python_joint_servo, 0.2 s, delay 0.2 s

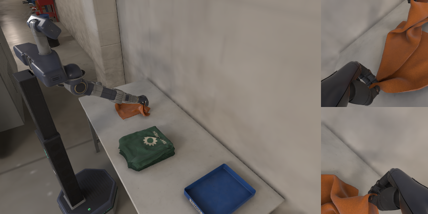R joints -2 52 -99 27 -9 -30 108, 686 -47 107, 35 0 -94, 94 0 35, 0, tips 15 41 125, 22 52 126, 2 49 125, -13 47 122, -28 49 109. L joints 53 37 -93 59 24 -26 25, 551 233 58, 4 -1 -100, -99 12 -4, 0, tips 18 -47 121, 19 -62 126, 4 -57 125, -13 -52 121, -27 -54 109. Torso joints 800. Base. Camera -288 -1315 1231, 55 59 -59, 73 -68 -1
right.servo_j([-0.033, 0.916, -1.732, 0.474, -0.164, -0.522, 1.893])
right.gripper.move(0.000)
right.move_thumb(0.015, 0.041, 0.125)
right.move_index(0.022, 0.052, 0.126)
right.move_middle(0.002, 0.049, 0.125)
right.move_ring(-0.013, 0.047, 0.122)
right.move_little(-0.028, 0.049, 0.109)
left.servo_j([0.923, 0.643, -1.621, 1.026, 0.427, -0.458, 0.440])
left.gripper.move(0.000)
left.move_thumb(0.018, -0.047, 0.121)
left.move_index(0.019, -0.062, 0.126)
left.move_middle(0.004, -0.057, 0.125)
left.move_ring(-0.013, -0.052, 0.121)
left.move_little(-0.027, -0.054, 0.109)
torso.move(0.800)
base.move(0.000, 0.000, 0.000)

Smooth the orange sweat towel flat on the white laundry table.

right.servo_j([-0.034, 0.919, -1.728, 0.471, -0.140, -0.517, 1.869])
right.move_thumb(0.020, 0.077, 0.105)
right.move_index(0.018, 0.029, 0.115)
right.move_middle(0.005, 0.039, 0.120)
left.move_thumb(0.019, -0.070, 0.108)
left.move_index(0.020, -0.039, 0.117)
left.move_middle(0.004, -0.049, 0.121)
base.move(0.000, 0.000, -0.001)
